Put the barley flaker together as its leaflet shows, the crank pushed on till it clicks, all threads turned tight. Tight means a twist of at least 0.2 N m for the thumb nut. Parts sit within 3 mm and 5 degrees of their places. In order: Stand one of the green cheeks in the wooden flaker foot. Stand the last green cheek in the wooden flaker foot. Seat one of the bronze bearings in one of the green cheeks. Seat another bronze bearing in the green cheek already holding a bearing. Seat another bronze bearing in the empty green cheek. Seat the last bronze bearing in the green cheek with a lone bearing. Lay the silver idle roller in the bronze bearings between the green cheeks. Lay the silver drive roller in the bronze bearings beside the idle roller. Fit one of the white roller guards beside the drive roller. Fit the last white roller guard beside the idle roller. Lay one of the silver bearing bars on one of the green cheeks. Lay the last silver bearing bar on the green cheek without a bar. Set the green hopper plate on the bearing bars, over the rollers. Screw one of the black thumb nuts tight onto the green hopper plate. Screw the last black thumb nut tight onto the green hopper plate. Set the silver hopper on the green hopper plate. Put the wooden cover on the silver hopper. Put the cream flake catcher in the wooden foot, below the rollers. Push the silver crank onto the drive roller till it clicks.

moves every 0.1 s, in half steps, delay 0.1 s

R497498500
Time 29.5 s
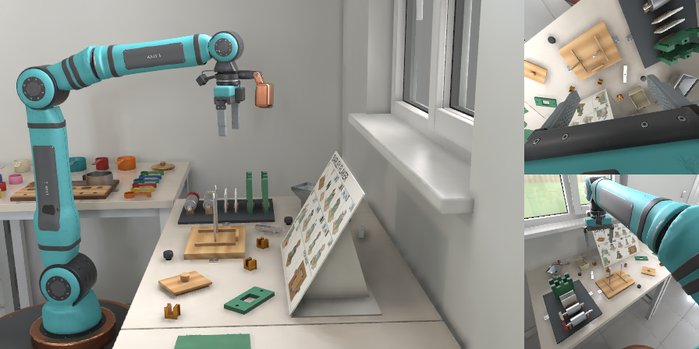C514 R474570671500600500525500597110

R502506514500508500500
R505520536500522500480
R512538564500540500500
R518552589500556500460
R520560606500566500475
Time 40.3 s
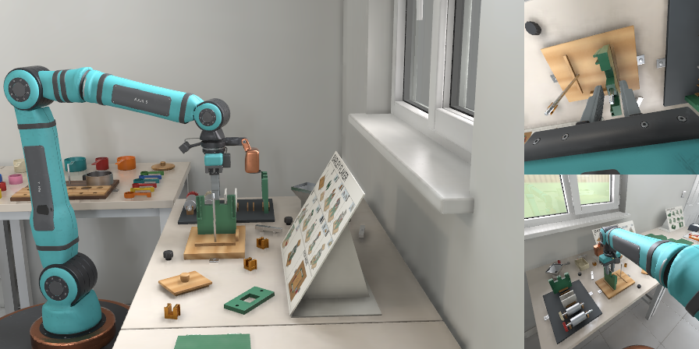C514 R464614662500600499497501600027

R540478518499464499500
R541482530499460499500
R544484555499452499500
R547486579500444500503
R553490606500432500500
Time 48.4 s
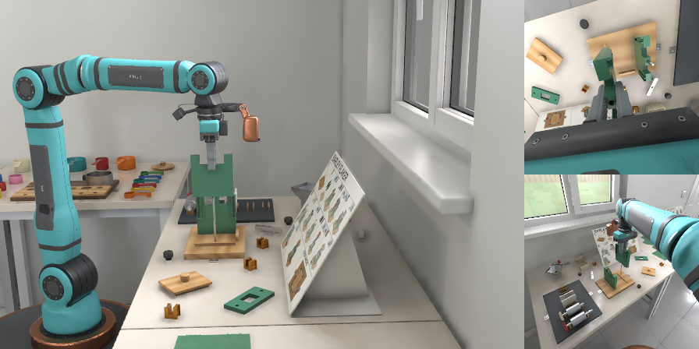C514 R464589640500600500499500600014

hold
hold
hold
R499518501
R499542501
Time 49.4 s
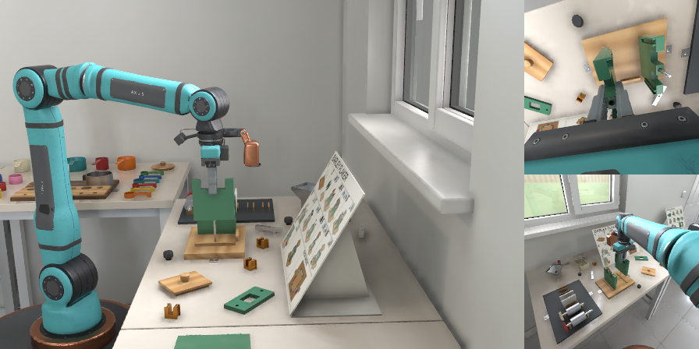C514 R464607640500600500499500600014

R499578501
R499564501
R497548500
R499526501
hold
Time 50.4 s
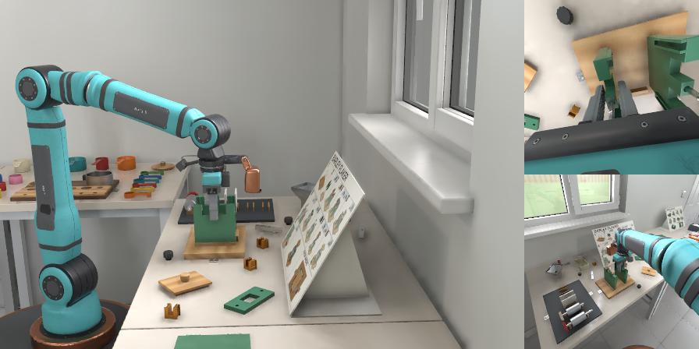C514 R464623640500600500499500600027

hold
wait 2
R497470500
R497438500
R494402500501500499500
R492386497504502499503
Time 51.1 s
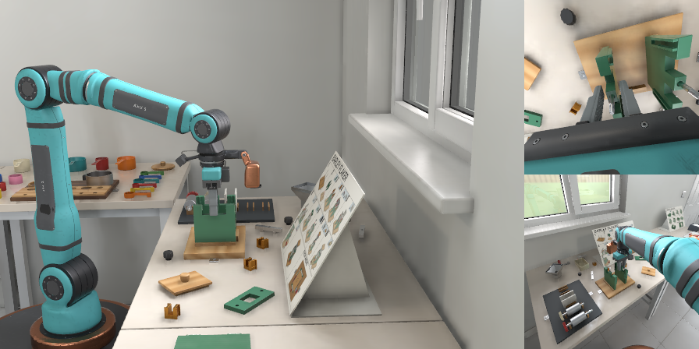C514 R464617640500600500499500600027

R490396477507504499500
R487420450507506499504
R482460408506506500500
R478492374501508501503
R475516350499510501500
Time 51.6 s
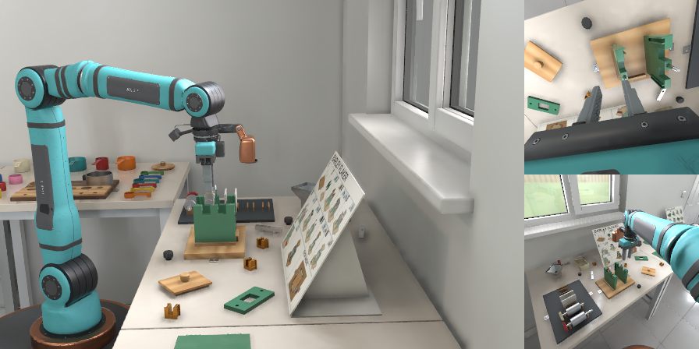C514 R461600630501600505502495600037

R474532343499510501504
R472540341497510500500
R472546341497508500504
R474550343496508501500
R475552344496510501500
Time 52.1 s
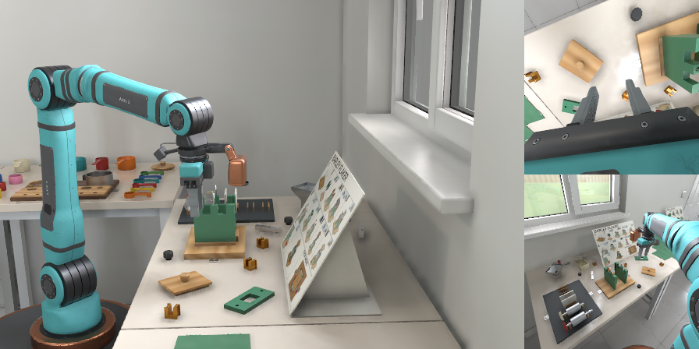C514 R456607598501600504509496600045

R475554344496510501500
R474554346496510501500
R475558347496510501500
R475558350494510503500
R477560362494508503500
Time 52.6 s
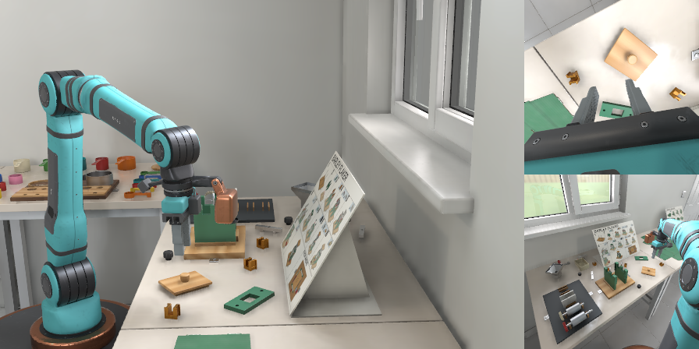C514 R451619565501600503516497599045

R479560379496508501500
R485562411496506501500
R491560443497506500500
R496542474
hold
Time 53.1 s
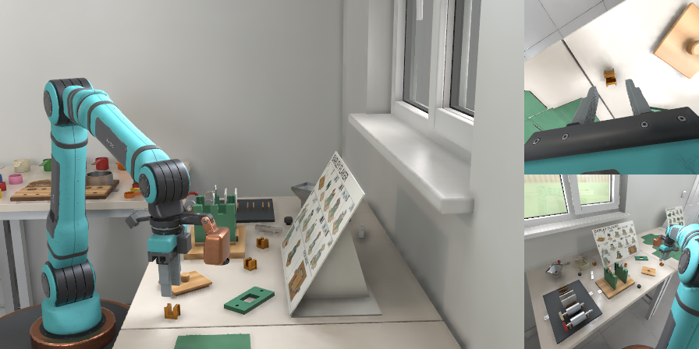C514 R448632544500600501521499598045

R497504500497500500500
hold
hold
hold
R501522504500502500500
R503546506500504500500
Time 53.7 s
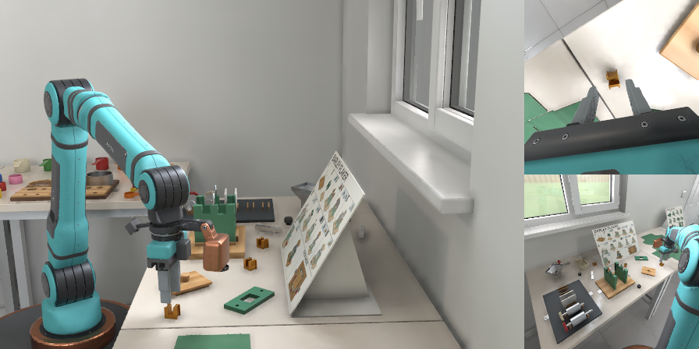C514 R447634543500600500522500598045

R503562506
R501558504
R498536504
hold
R498502504
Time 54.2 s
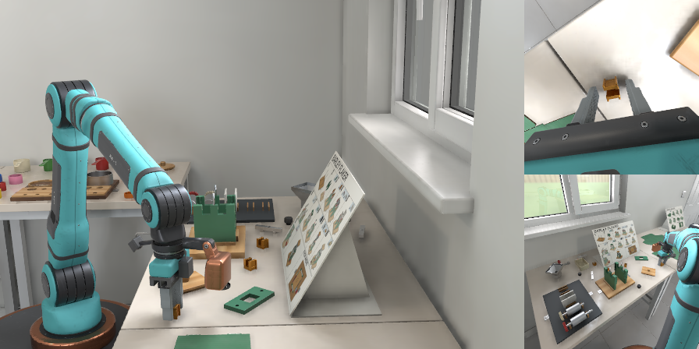C514 R448645544500600500523500597045

hold
R499498501500500500460
R499498501500500500460
R499496501500500500465
hold
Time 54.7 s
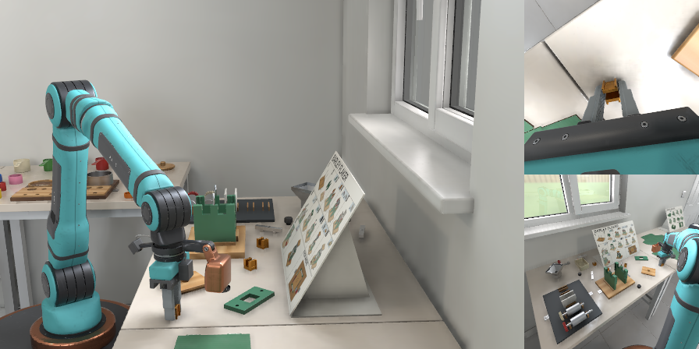C514 R448645544500600500523500597020

hold
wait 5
R501468513
R506442527499498499500
R514420563499496499500
R522416596499494499500
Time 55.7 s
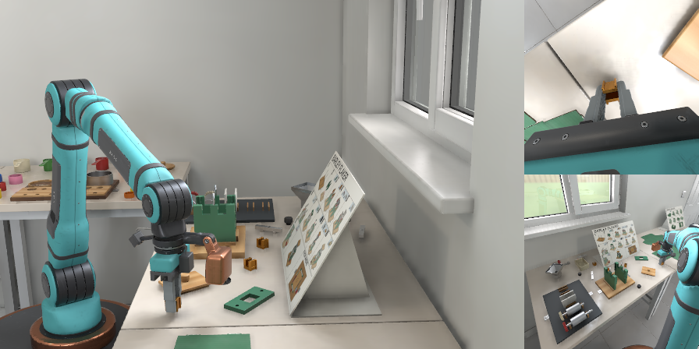C514 R448640546500600500523500597020

R529418627500492500500
R531420645501492499500
R534422653501492499500
R535426657501492499500
R536428659501492499500
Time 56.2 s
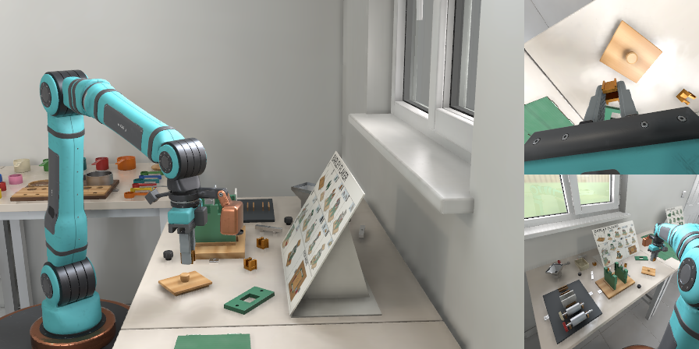C514 R455624573501600499518501598020

R536430659501492499500
R535430660503492500500
R535432660503492500500
R534436663503492500500
R533440664501492499500
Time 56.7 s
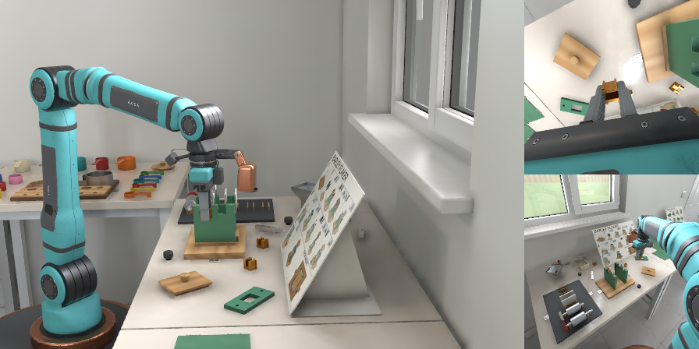C514 R463609606501600499511501599020

R531446669501492499500
R529454668501492499500
R524470670501492499500
R517490668503492500500
R507512653503490500500
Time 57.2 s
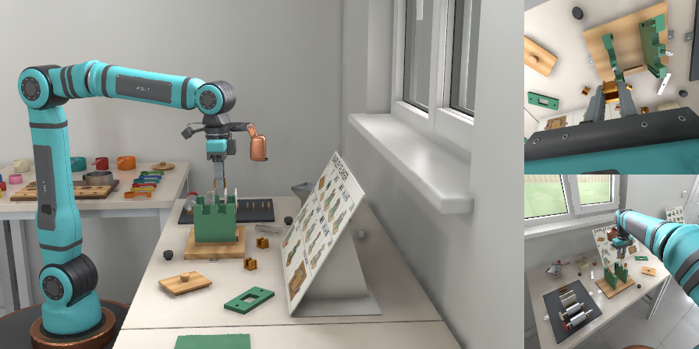C514 R469600641501600499506501600020

R499532630503490500500
R494546589501490501500
R492550551
R495538521
R495520507
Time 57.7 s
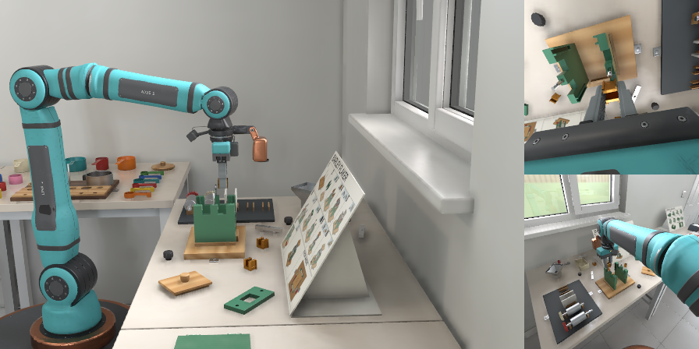C514 R469608662500600499499501600020

hold
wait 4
R499498499
R499500499
hold
hold
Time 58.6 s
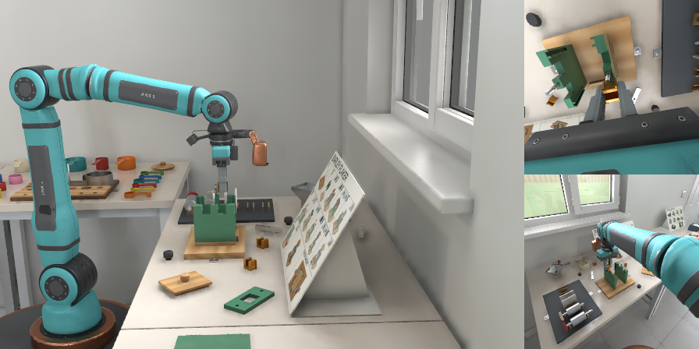C514 R469610663500600500499500600020

hold
R497510500
R497522500500498500500
R497532500
R497534500
R497536500
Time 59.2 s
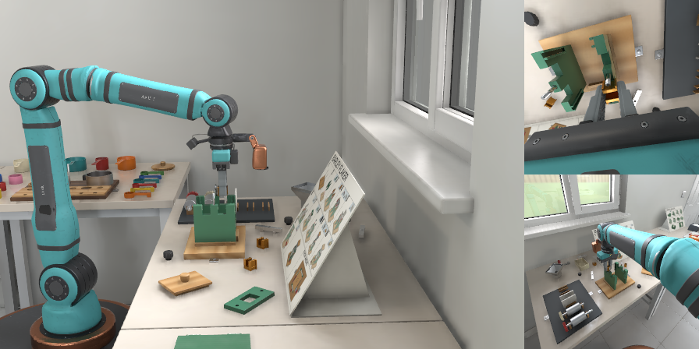C514 R469613662500600500499500600020

R497534500
R499522501
hold
hold
hold
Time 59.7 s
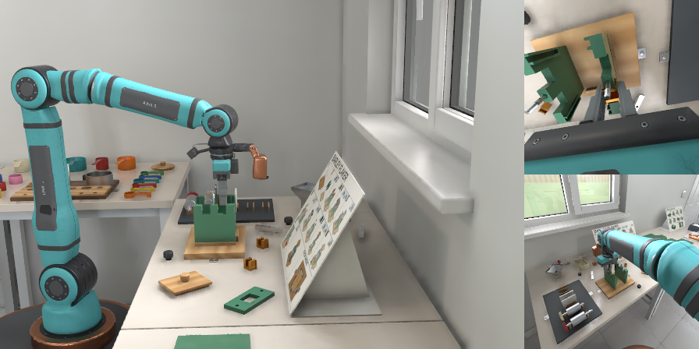C514 R469619663500600500498500600020

R497500500500500500513
hold
hold
hold
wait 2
R499470501
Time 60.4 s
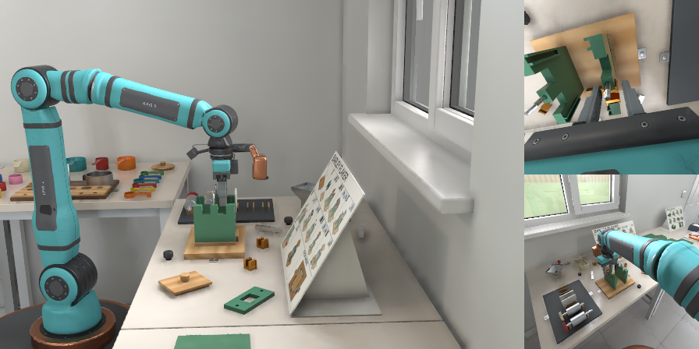C514 R469620662500600500498500600033

R500444497501504499500
R514432479500516497500
R529442452500532497506
R547464412500548500500
R556484377500558500507
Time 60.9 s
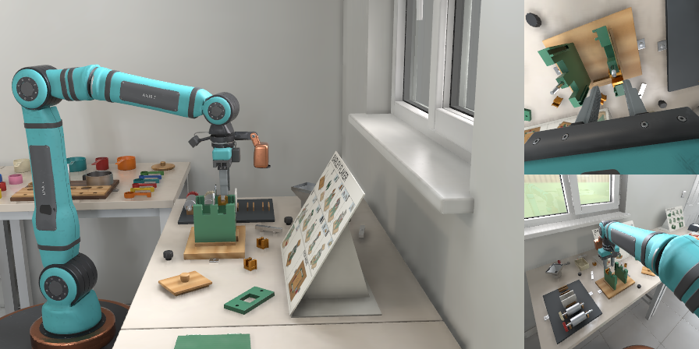C514 R472610658501600500509500600039

R557512351500562500500
R553536344500562500500
R546560342500562500500
R539574349499560501500
R532582360497556500500
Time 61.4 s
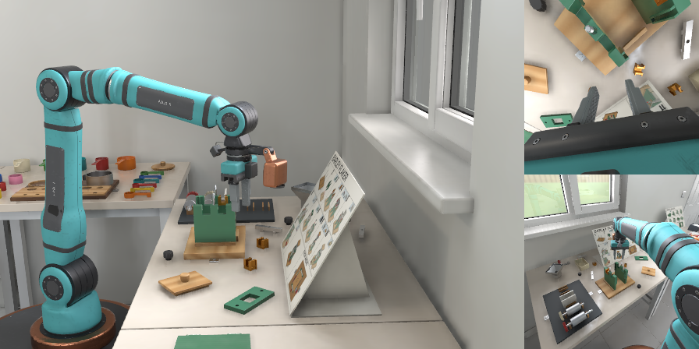C514 R483615628501600501552499586044

R526582379497550500503
R518580413497540500500
R510572445497530500500
R504550475
hold
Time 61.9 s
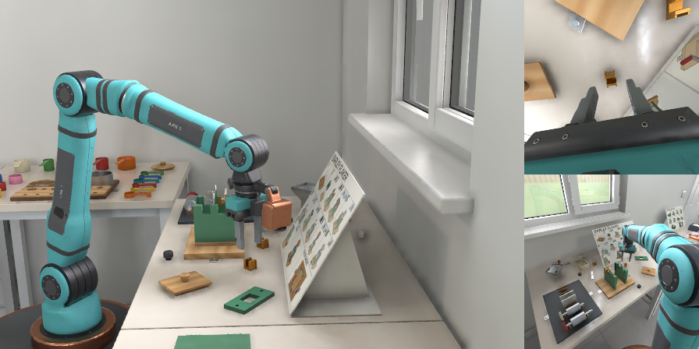C514 R488632607500600500576500565047

hold
R500500503500500500500
hold
hold
R497522503
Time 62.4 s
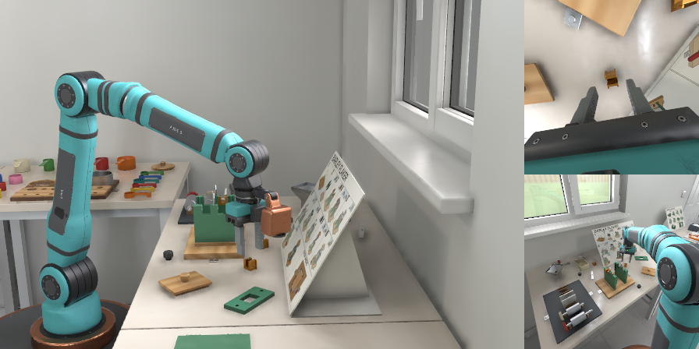C514 R488634606500600500577500564047

R497546503
R497562503500498500500
R498558504
R498536504
hold
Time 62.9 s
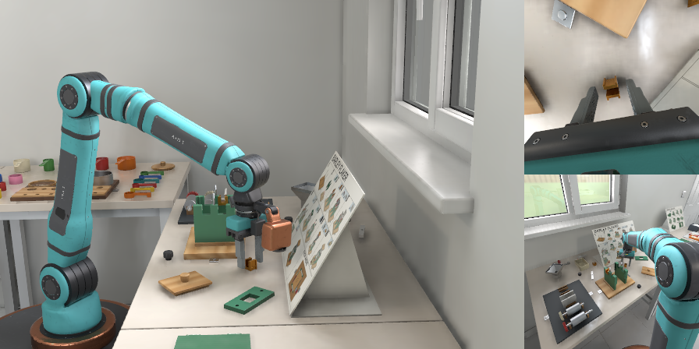C514 R488644606500600500576500565047

R499502501
hold
R499498501500500500460
R499498501500500500460
R499498501500500500460
hold
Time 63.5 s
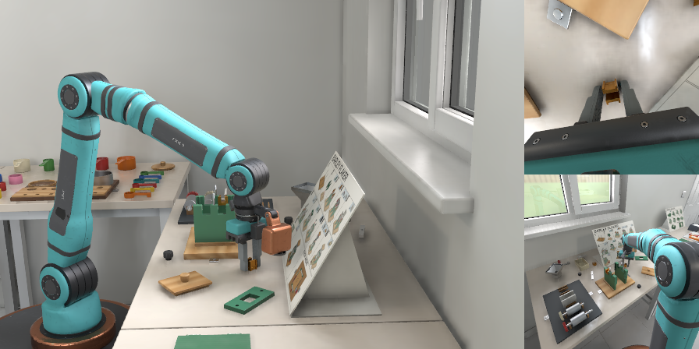C514 R488645606500600500576500565020

hold
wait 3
R497468506500496500500
R494438514499490499500
R484402536499478499500
R476384560499466499500
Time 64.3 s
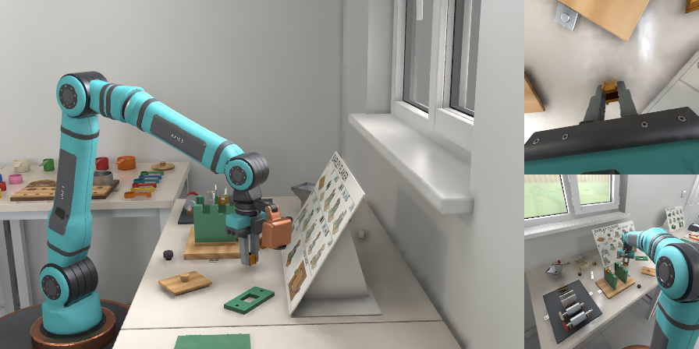C514 R487640607500600500574500567020

R465376583500456500500
R458374600501450499500
R452378614501450499500
R446386622501448499500
R438400629503450500500
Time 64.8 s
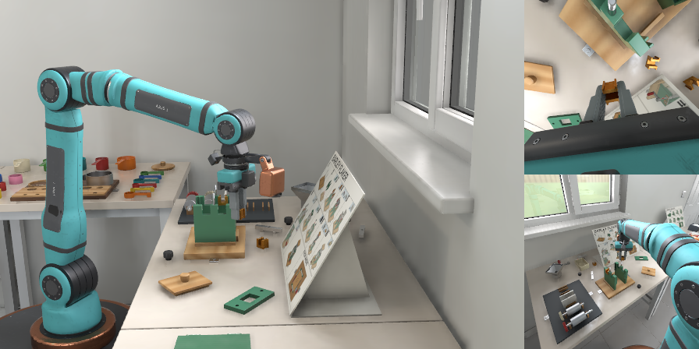C514 R480615626501600500549499587020

R430416634503448500500
R418438636504450502500
R413462633501450501500
R421496612500456503500
R436528587499464501500
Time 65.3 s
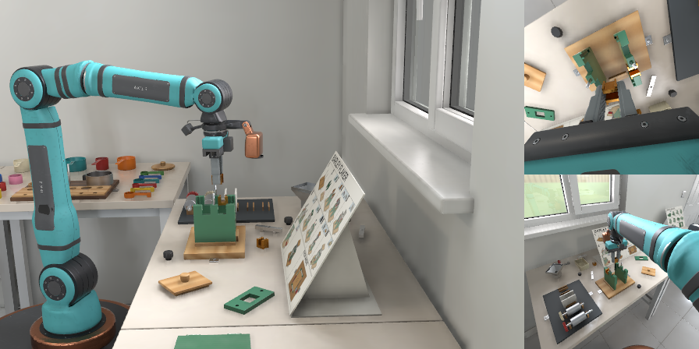C514 R464601653501600501514499599020

R462550553499474501500
R480556526
R494540508
R497520503500498500500
hold
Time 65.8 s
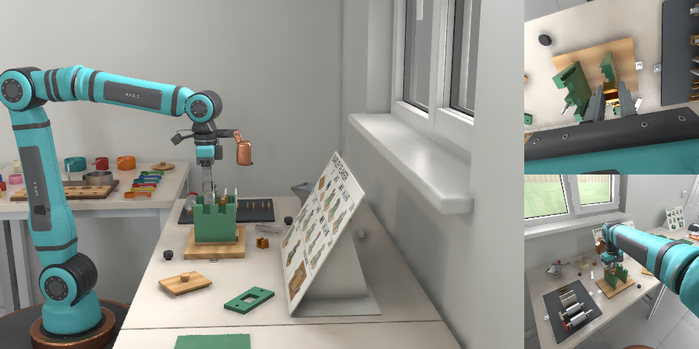C514 R458610662500600500499500600020

hold
hold
R499510499
R499522499
R499534499
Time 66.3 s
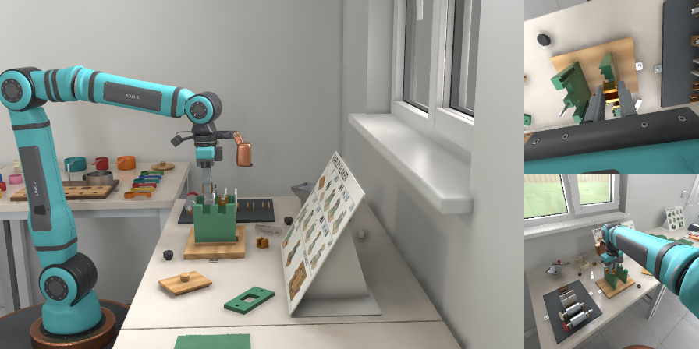C514 R458611662500600500499500600020

R500536500
R499536501
R499532501
R497522500
hold
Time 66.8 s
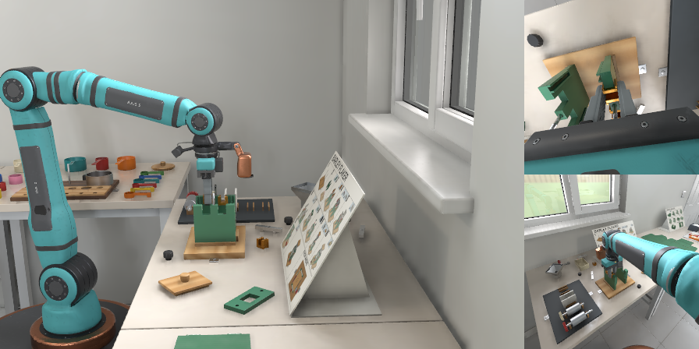C514 R458618662500600500499500600020

hold
hold
R499500501500500500513
hold
hold
hold
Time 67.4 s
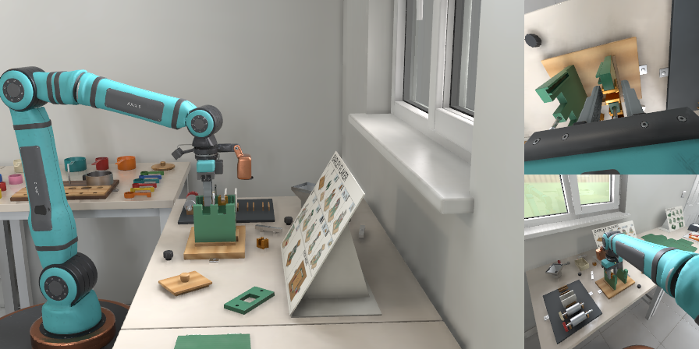C514 R458619662500600500499500600033

R497498500
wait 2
R500468500
R500438500
R506410500501498501500
R517406501503496503504
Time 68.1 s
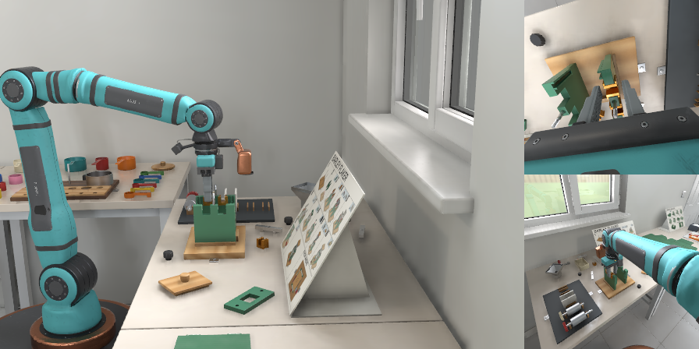C514 R458614662500600500499500600033

R554428497503486506500
R591458493502474509504
R628496489499454511500
R647524486498436513503
R649544486495424513500
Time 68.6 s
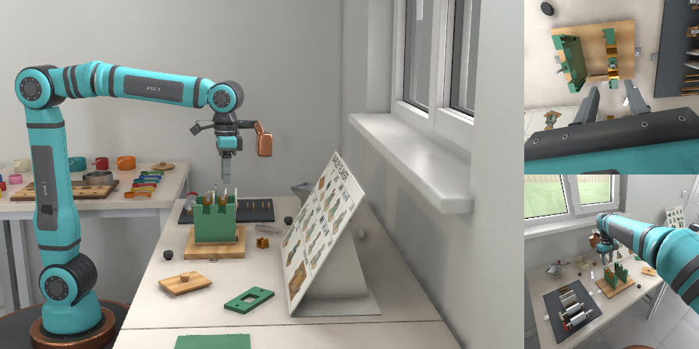C514 R474603661495600500481499598044

R644554486495420513500
R634560487494418511500
R628564489492416510500
R622566489490416507500
R618564490488416505500
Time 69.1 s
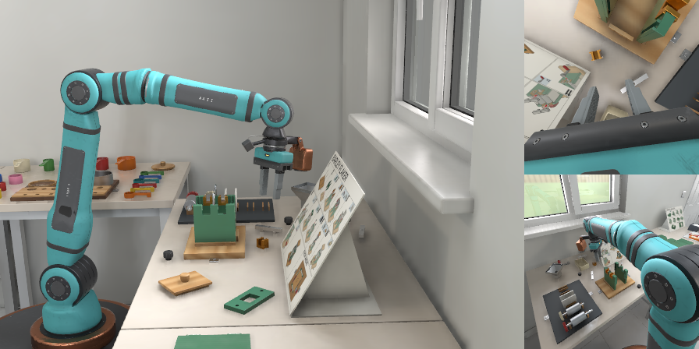C514 R504615658488599491429498571044

R611564488487416504500
R601564489489418502500
R577564492490432501500
R550560495492448500500
R523542495496470498500
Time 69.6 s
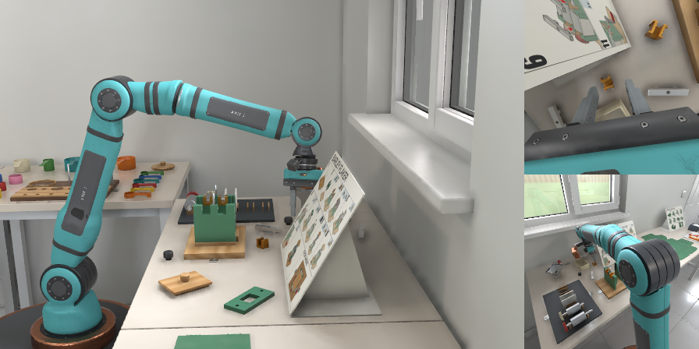C514 R525630656494597478402499521044

R509522498
hold
hold
hold
R497516500500498500500
R496534501500496500500
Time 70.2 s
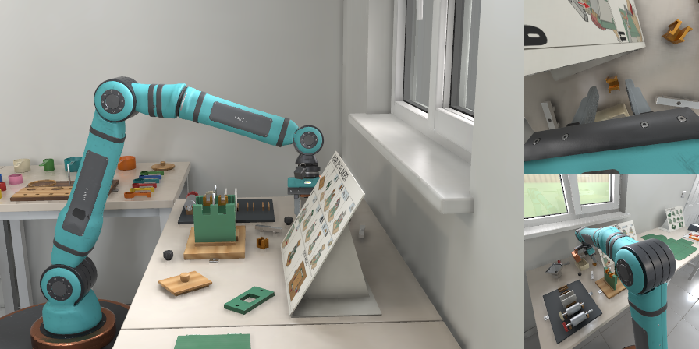C514 R528634656497597476401500512044

R496548501
R497544500
R497526500
hold
R497500500
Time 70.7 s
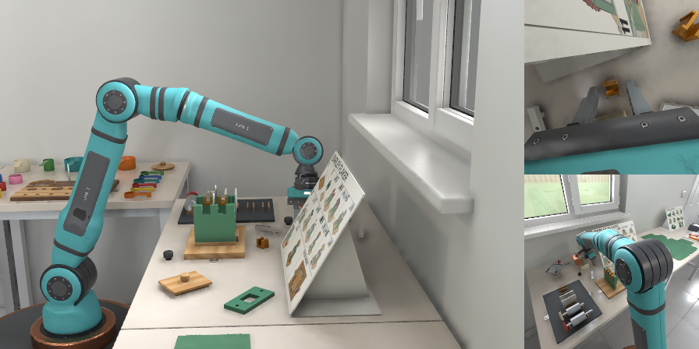C514 R527642656497597476400500510044

hold
R499498499500500500460
R499498499500500500460
R499496499499500499460
R500496500499500499479
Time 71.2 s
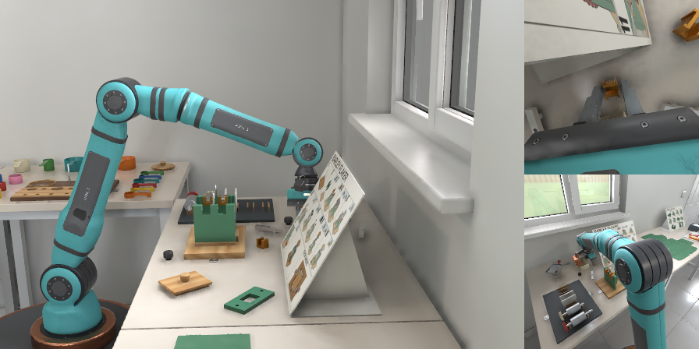C514 R527643656497597476400500510021

hold
hold
R497498500
hold
hold
hold
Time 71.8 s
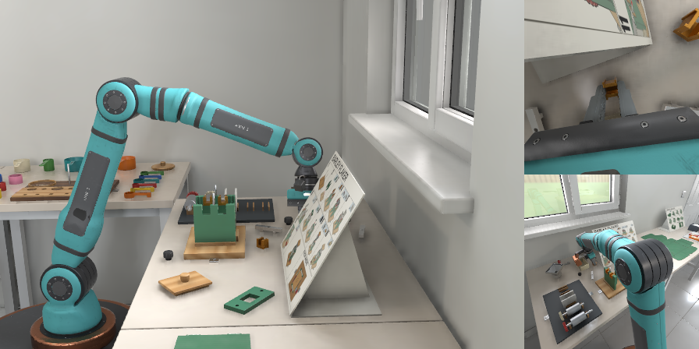C514 R527643656498597475400500510020

R492472500500508500500
R482446498500518500500
R455420495499536499500
R427410488499552499500
R402410481499566499500
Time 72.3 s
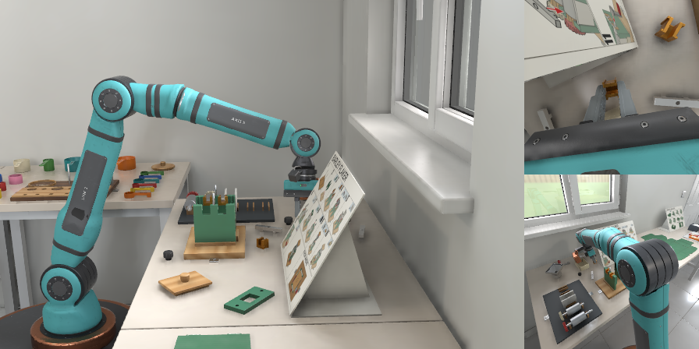C514 R523634655495597476403501522020

R388408475500574500500
R384414470499578501500
R383418469500578503500
R381422464501580501500
R381424464501580501500
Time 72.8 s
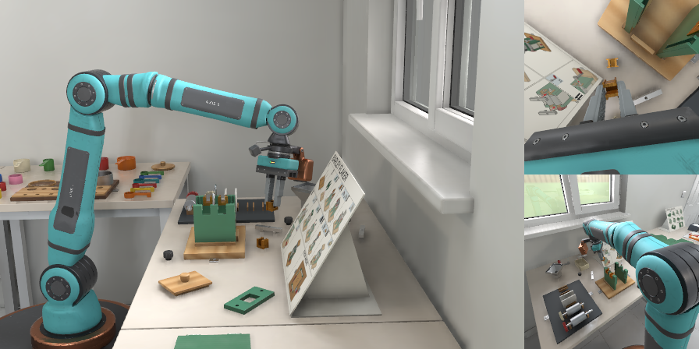C514 R500616650484597481428501569020

R382434462503580500500
R384446465501578501500
R390464465501574501500
R402480470500570500500
R428502477500554500500
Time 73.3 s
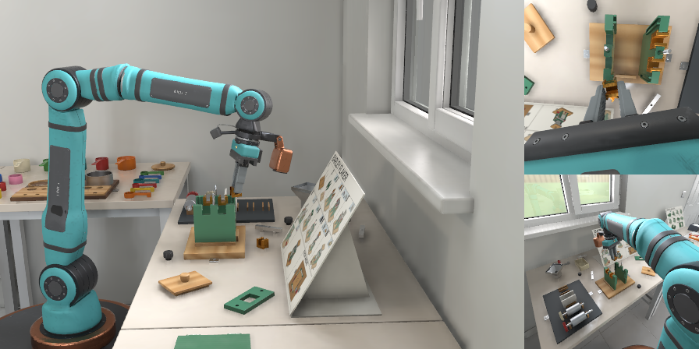C514 R477605642476597494477500597020

R455518486500538500500
R479518495
R492510500500508500500
hold
hold
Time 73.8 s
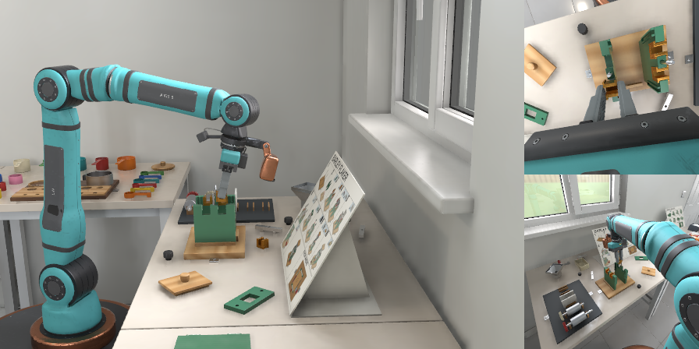C514 R469607640476597500499500600020

hold
R500510500
R499522501
R499534501
R499536501
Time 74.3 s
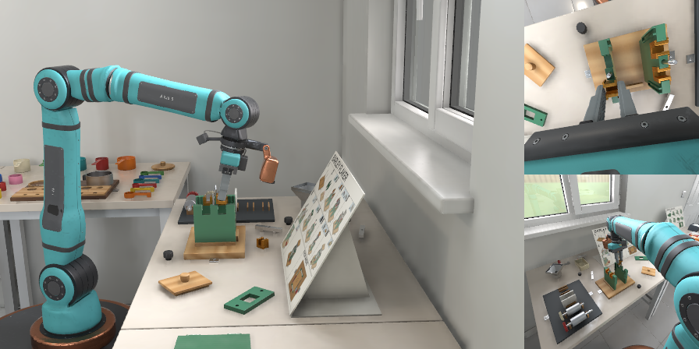C514 R469610640476597500499500600020

R497534500
R497530500
R497522500
hold
hold
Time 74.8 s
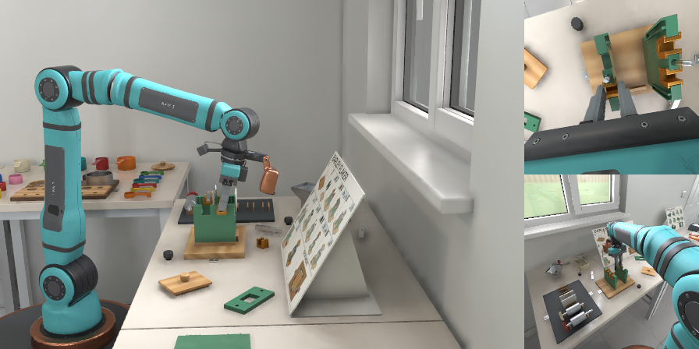C514 R469617640476597500499500600020

hold
R499500501500500500513
hold
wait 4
R499478501
R501458501500502497500
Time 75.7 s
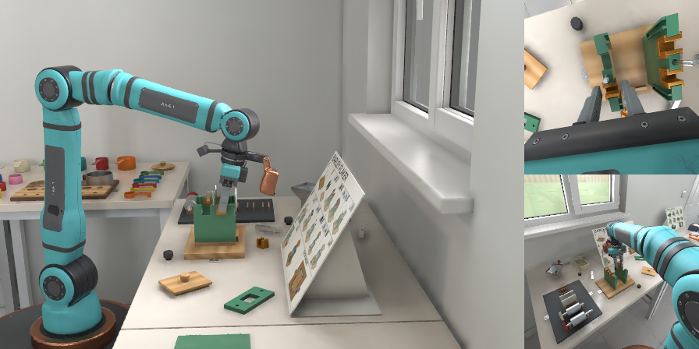C514 R469617640476597500499500600033

R515452502496510490500
R535462503492522480505
R558480504487532471500
R571494503485538465509
R573510504481542464500
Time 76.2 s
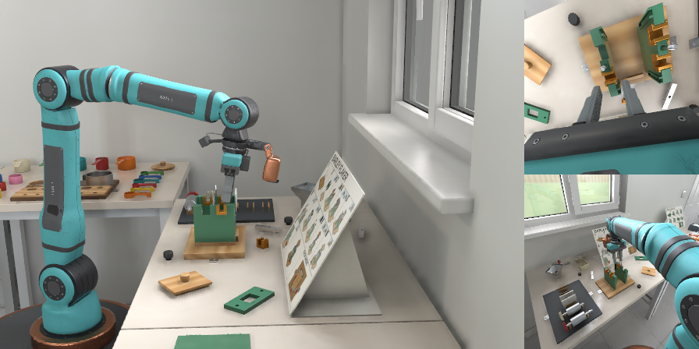C514 R474610640485599498509503600033

R570528506479544465513
R567550512473550465500
R563566516471554465500
R557580518466558466500
R549584518465556467500
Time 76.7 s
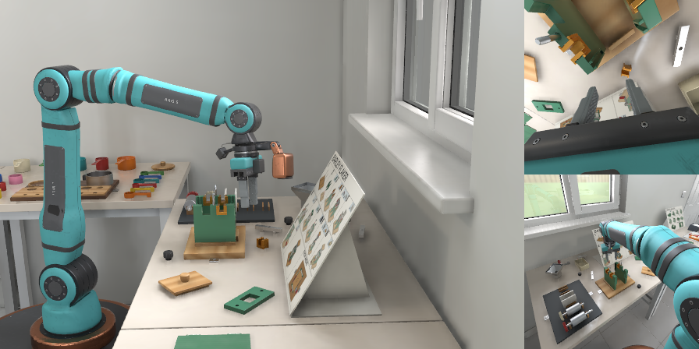C514 R489617642506598483543513589046

R536580513472546475500
R522570510480532483500
R508546506489516491500
R501524501
hold
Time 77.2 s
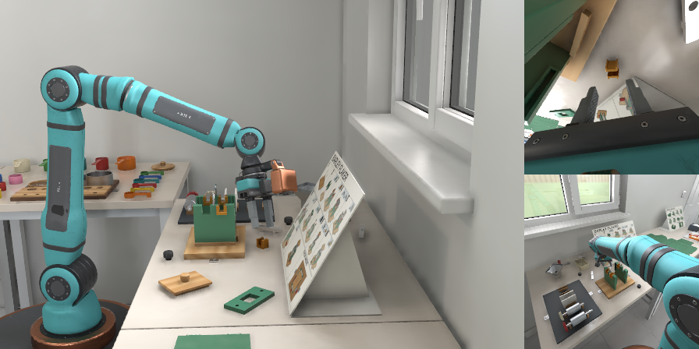C514 R496632644513591462570519568046

hold
R499518501500504500500
R499536501500506500500
R499548501500506500500
R497542500
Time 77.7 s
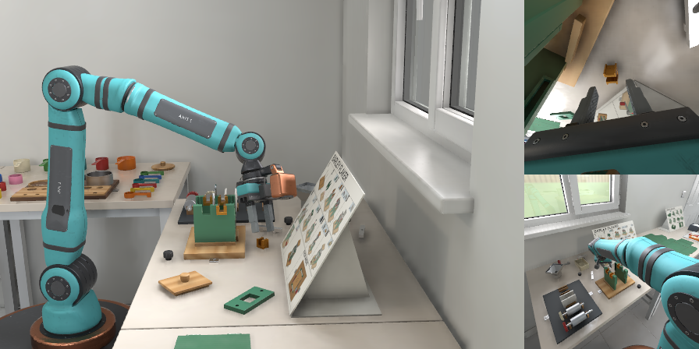C514 R497636644513591461572519567046

R497526500
hold
hold
hold
R497498500500500500460
